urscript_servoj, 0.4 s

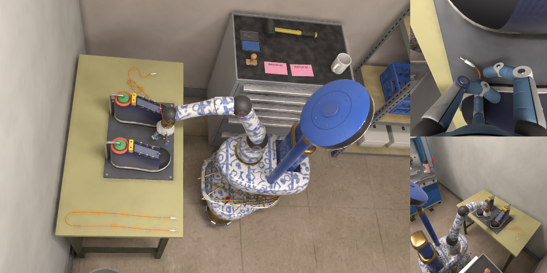R joints 5 22 7 96 -6 59 30, 541 -3 38, 7 -4 -100, 90 -42 8, 26, tips 0 28 102, 15 9 133, -15 9 132. Torso joints 346. Base. Camera 627 930 1962, -14 -44 -89, -99 -2 17
servoj([0.0800, 0.3828, 0.1229, 1.6688, -0.1032, 1.0224, 0.5218])
rq_move(208)
set_thumb([0.000, 0.028, 0.102])
set_index([0.015, 0.009, 0.133])
set_middle([-0.015, 0.009, 0.132])
set_torso([0.346])
set_base([0.000, 0.000, 0.0000])

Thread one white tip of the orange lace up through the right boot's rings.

servoj([0.0340, 0.3748, 0.0874, 1.7476, -0.1060, 0.9602, 0.7149])
set_thumb([0.000, 0.028, 0.103])
set_index([0.016, 0.009, 0.132])
set_base([0.000, 0.000, 0.0003])
